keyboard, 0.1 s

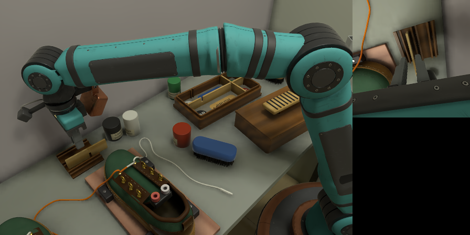R -290 544 522, 0 100 1, -64 -1 77, 18. Camera 629, -3 67 74, 100 4 0

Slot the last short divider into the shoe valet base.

> f2
